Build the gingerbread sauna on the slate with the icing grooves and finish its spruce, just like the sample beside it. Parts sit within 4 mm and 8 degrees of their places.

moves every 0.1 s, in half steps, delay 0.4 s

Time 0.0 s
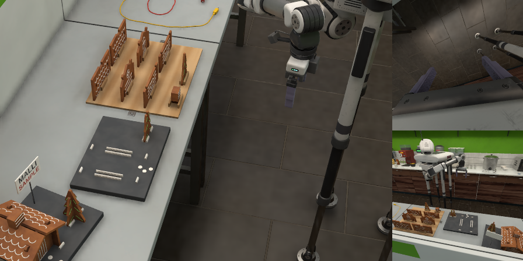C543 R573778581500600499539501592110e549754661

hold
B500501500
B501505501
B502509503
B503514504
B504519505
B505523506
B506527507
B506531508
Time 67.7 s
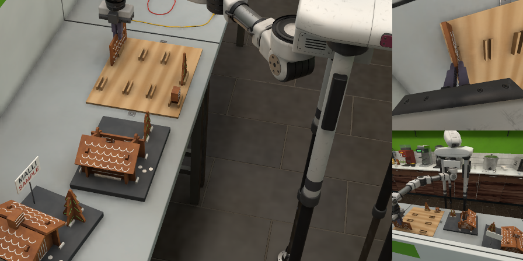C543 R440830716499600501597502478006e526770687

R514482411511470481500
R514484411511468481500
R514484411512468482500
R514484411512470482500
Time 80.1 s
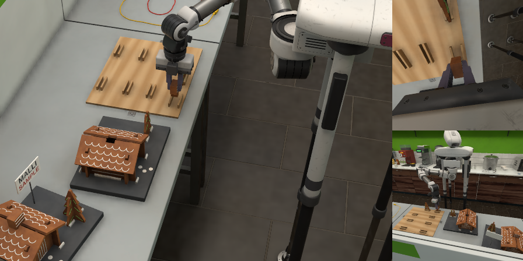C543 R490829647499600501598501479022e564756698

R446470404
R445474403500500500500
R445476403
R445474403
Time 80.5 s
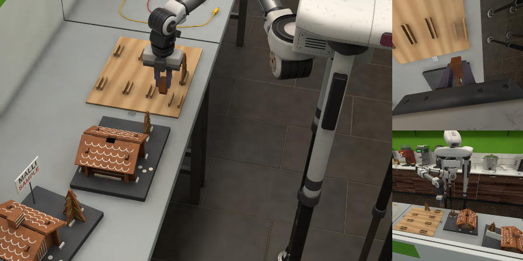C543 R481816631499600501598501479022e549749694

R447474402
R447476402
R445478403
R446480404500500500500
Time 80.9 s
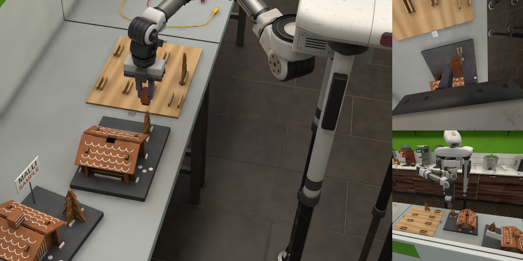C543 R469811611500600501598500479022e527745683

R449486411
R454494421
R471506447
R484514473
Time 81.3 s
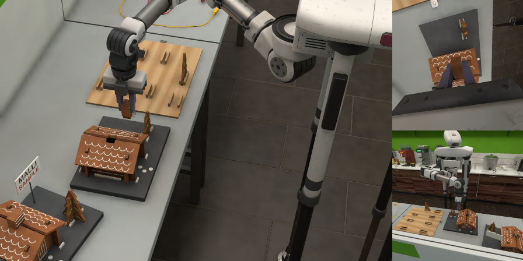C543 R457805590500600500598500479022e509743667

R494512491
R498508499
hold
hold
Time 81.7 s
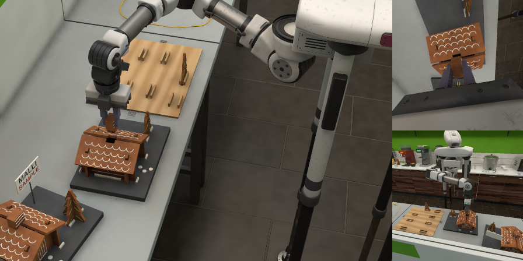C543 R448805576500600500598500478022e498743652

hold
R502510501
R503520499497500501500
R503524499
R500520500
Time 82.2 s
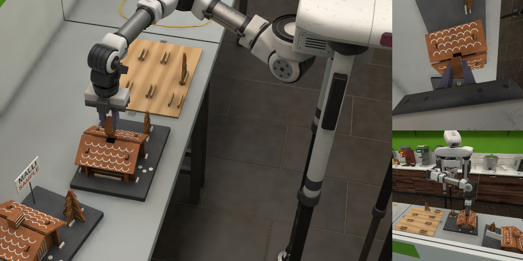C543 R448806575500600500598500479022e497744651

R500518500
R500522500
R500528500
R498534499
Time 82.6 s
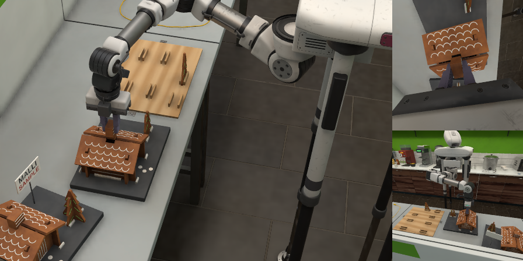C543 R448810575499600499598500479022e497746652

R498536499
R498532499
hold
hold
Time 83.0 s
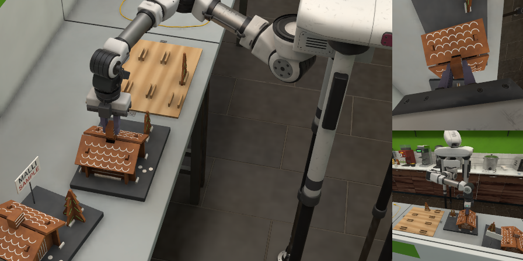C543 R448812575499600499598500479022e497747652

R499514502
hold
hold
R500504500
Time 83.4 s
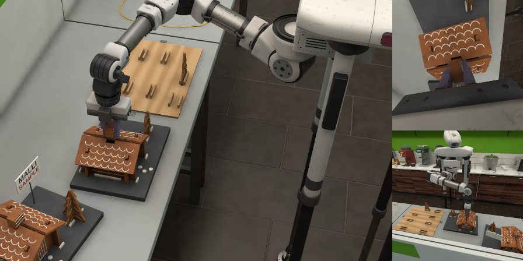C543 R448815575499600498598500479022e497749652

R500492500
R499476502502500501500
R500464500
R500468500
R500478500
R499488502
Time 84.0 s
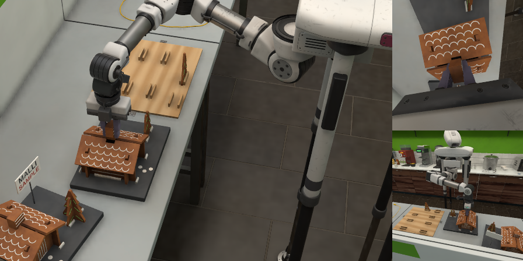C543 R448814575499600499598500479022e497748652

R500494500
hold
hold
R500500500
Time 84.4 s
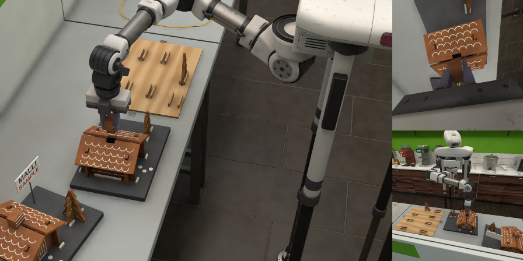C543 R448807575499600499598501479022e498745652

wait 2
R498504499
R498510499
R498512499
R500512500
R500512500
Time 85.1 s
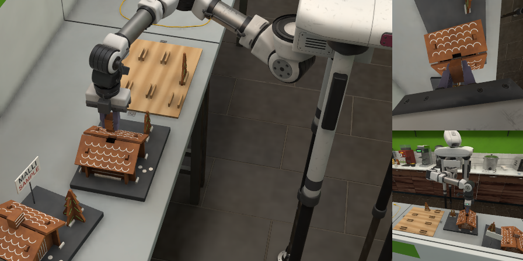C543 R448807575499600499598501479022e498745651

R500512500
R500512500
R500512500
R500510500
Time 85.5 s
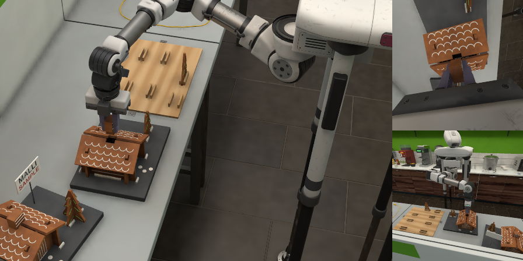C543 R448809575499600499598501479022e497746651

R500512500
R500512500
R500512500
R500512500
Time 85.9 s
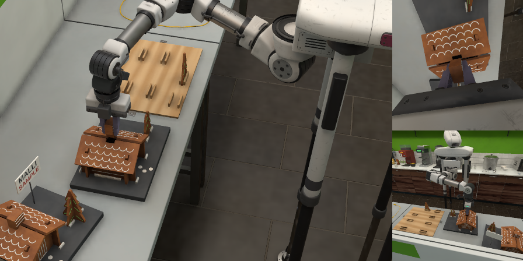C543 R448812575499600499598501479022e497747651

R500512500
R500508500
R500504500
hold
